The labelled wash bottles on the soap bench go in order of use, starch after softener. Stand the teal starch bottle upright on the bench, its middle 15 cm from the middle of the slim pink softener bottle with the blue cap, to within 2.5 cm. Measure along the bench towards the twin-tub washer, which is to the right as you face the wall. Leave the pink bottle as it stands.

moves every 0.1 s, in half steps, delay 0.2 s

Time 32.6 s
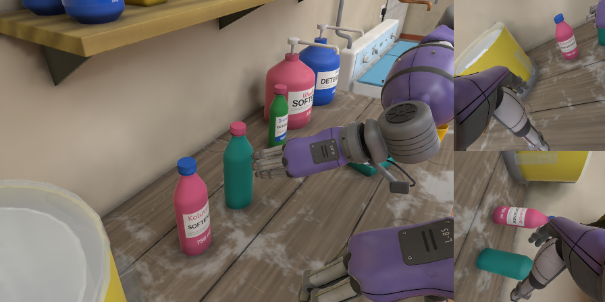C534 R524592375471559576406500465090t515494624i521599626m504600625r488600622e606542403 L533579295500600500596500472096t515512623i521394624m504394625r487393622e557553215

hold
hold
hold
hold
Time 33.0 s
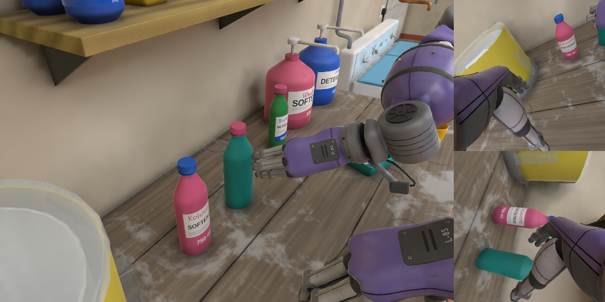C534 R524592375471559576406500465090t515494624i521599626m504600625r488600622e606543403 L533579295500600500596500472096t515512623i521394624m504394625r487393622e557553215

done
